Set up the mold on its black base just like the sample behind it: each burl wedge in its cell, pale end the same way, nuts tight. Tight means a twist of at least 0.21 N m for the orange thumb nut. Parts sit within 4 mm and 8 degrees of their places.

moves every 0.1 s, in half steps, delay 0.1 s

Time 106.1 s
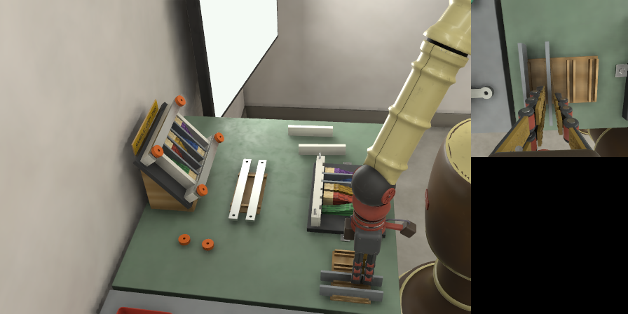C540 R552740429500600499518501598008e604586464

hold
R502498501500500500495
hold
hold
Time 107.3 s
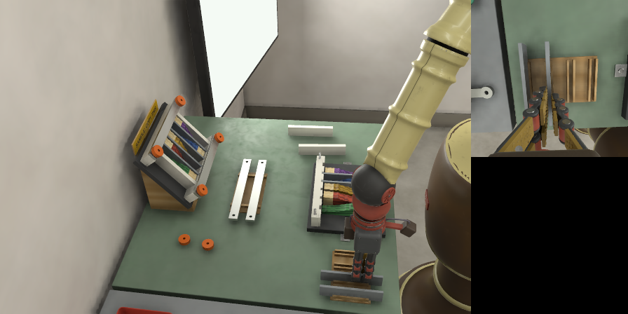C540 R551738429500600499518501598005e605585465

R505444504
R508432529
R511428560
R514444591
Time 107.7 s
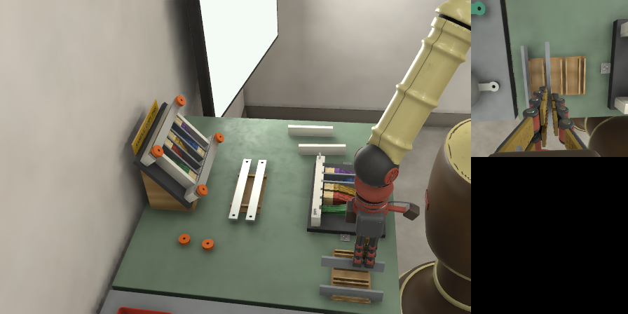C540 R553725435500600499518501598005e613578472

R514464608500500500500
R515484617
R516494620
R521500624503498499500
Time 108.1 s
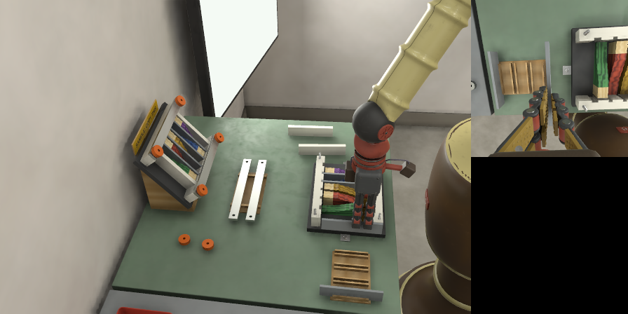C540 R555721458500600498518502598005e620573485

R523502629
R521502630502500501500
R515504623502500501500
R512510597
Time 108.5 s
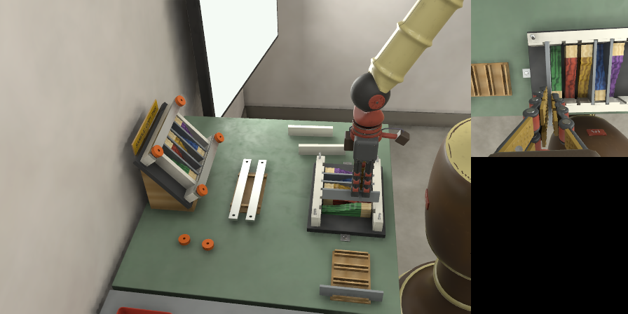C540 R559722484500600496517504598005e625571494

R511518566
R507522537
R504520517
R502510507
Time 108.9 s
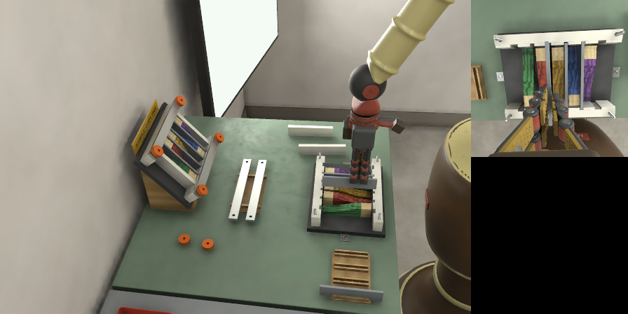C540 R560726493500600498517502598005e623572497

hold
hold
hold
R502498501
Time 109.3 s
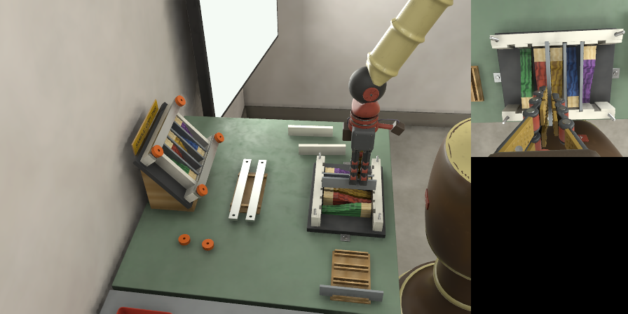C540 R560727494500600498517502598005e622572497

R500500500
R500502500
R500506500
R502508501
R502510501
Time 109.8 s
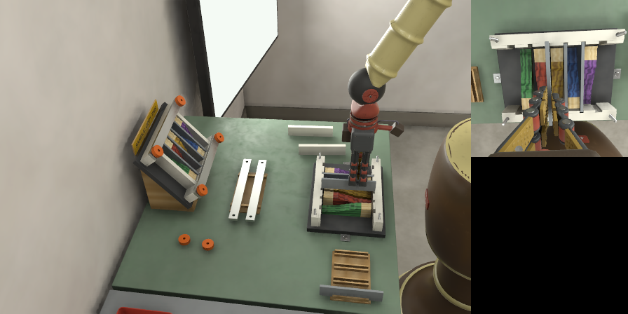C540 R560728493500600498517502598005e620573497

R504510501
R504508501
R504508501
R504508501
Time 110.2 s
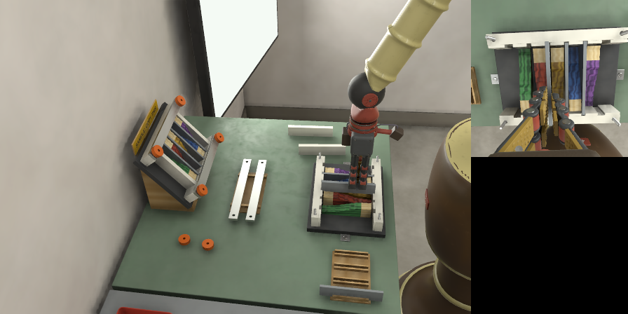C540 R560730493500600498517502598005e619574496

R502508501
R502508501
R502508501
R502510501
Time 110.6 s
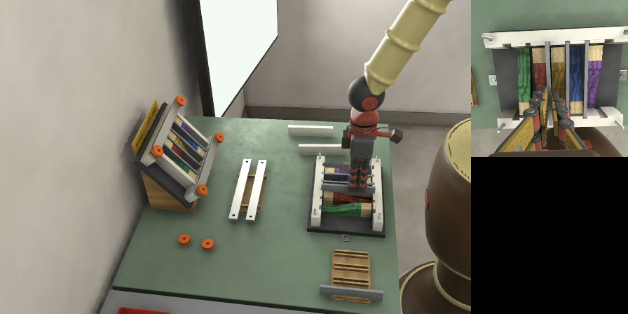C540 R560733493500600498517502598005e616575496

R502510501
R502508501
R502508501
R502510501
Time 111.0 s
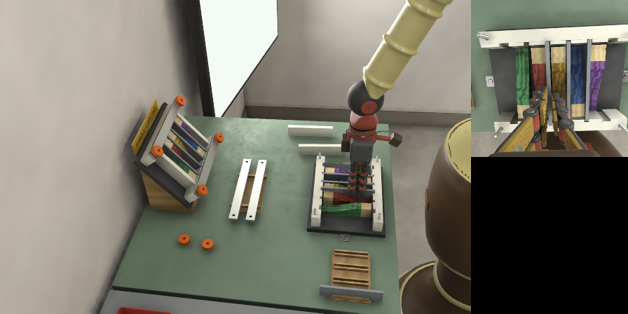C540 R560736493500600498517502598005e614577496

R504508501
hold
hold
hold
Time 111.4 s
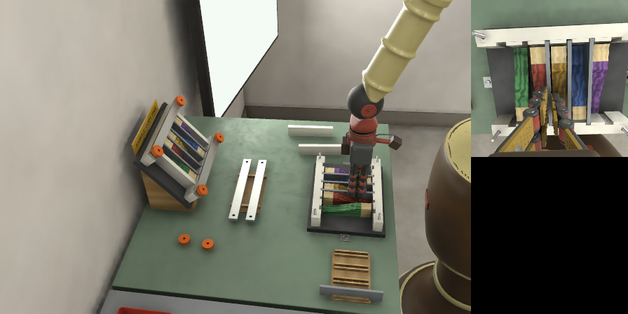C540 R560737493500600498517502598005e613577496

R502496501500500500514
R502496501500500500504
hold
hold
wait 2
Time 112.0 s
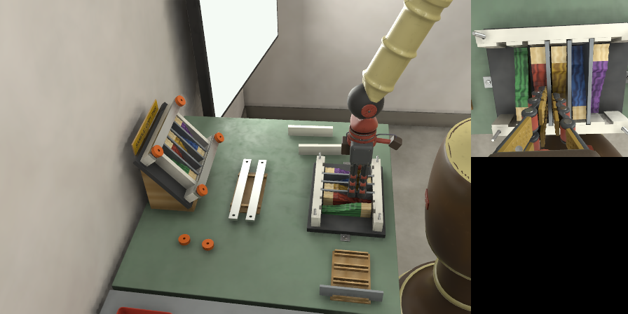C540 R560737493500600498517502598010e613577496

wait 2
R502482501497500501514
R500466496
R494450472500500500500
R488448442
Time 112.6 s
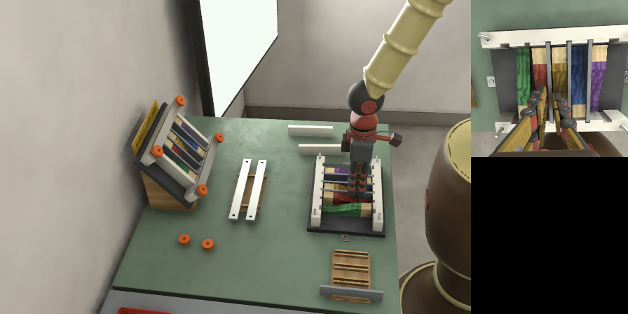C540 R559733492499600497517503598010e618575496

R478462408
R473482387
R471494380500502500500
R472498382
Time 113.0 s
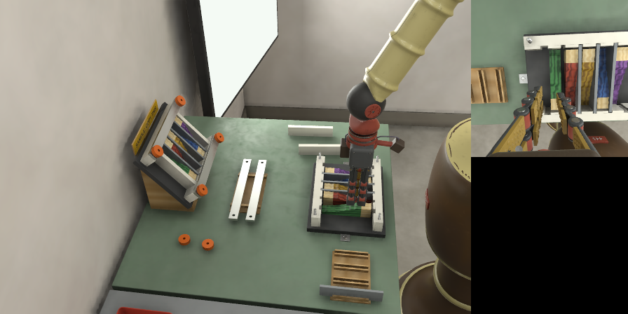C540 R554727472500600499518501598024e616575487

R474498383498500499500
R472496382498500499500
R471494382
R471494382
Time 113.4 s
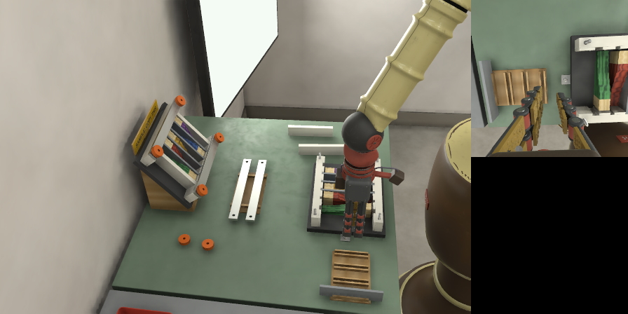C540 R548726447500600500518500598024e610578475

R472500389498500499500
R477508399
R485516428
R491516458
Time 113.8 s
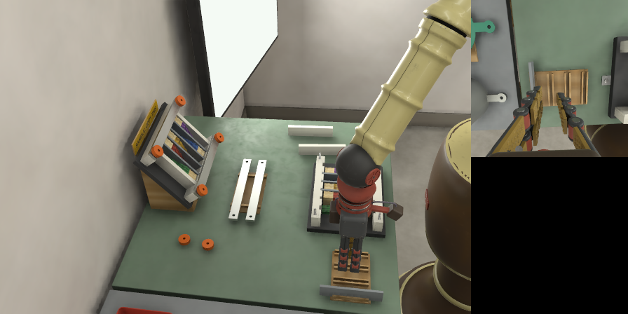C540 R543728425501600501518499598024e604584464

R498508484
hold
hold
hold
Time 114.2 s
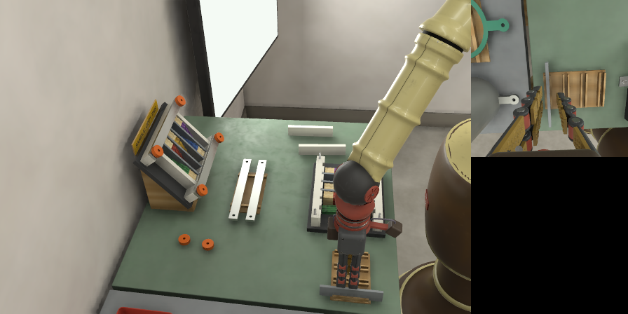C540 R542730421501600500518500598024e603585463

R503510499
R506522496500500500491
R506532496
R503534497
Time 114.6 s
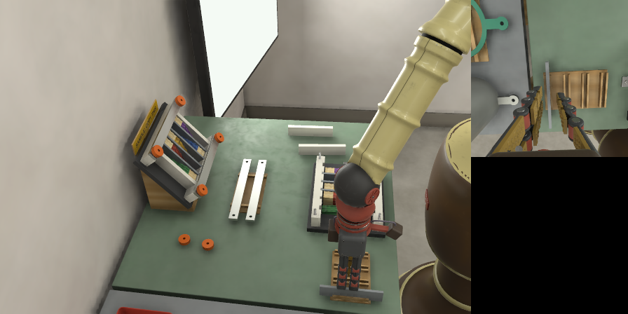C540 R542733421501600500518500598024e601588461

R504530501
R502518501
R502506501
hold
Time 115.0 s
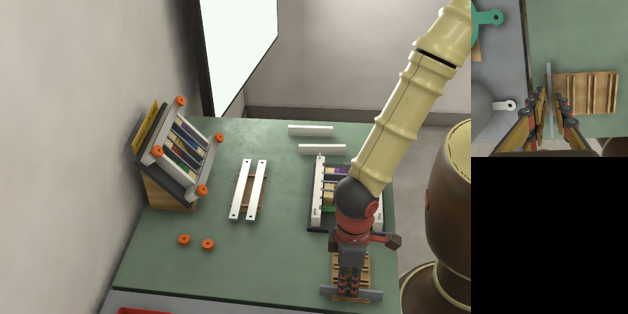C540 R542739420501600500518500598015e599590459

hold
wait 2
R501496503500500500493
hold
hold
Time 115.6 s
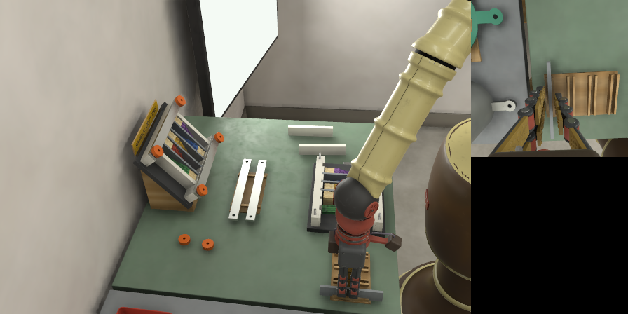C540 R542739420501600500518500598015e599590460

hold
hold
hold
R504496501499500502495
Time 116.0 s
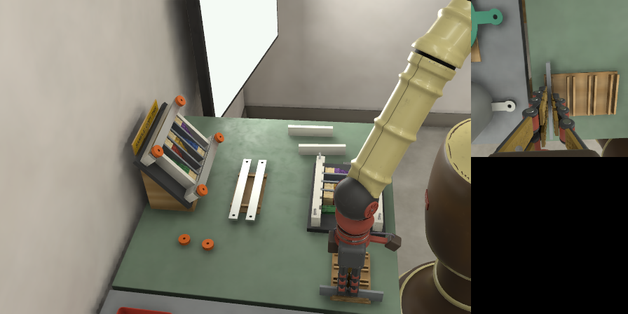C540 R542739420501600500518500598006e599590460

hold
hold
hold
hold
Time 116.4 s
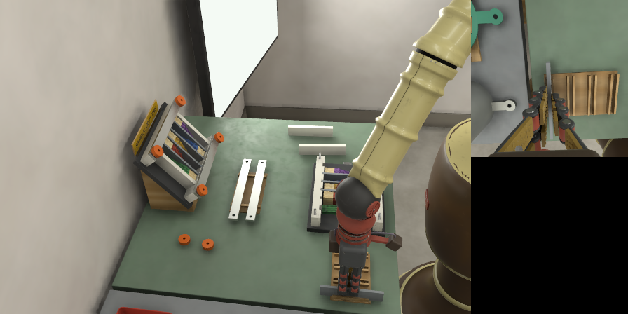C540 R542739420500600499518501598005e599590460

hold
hold
hold
R502486501
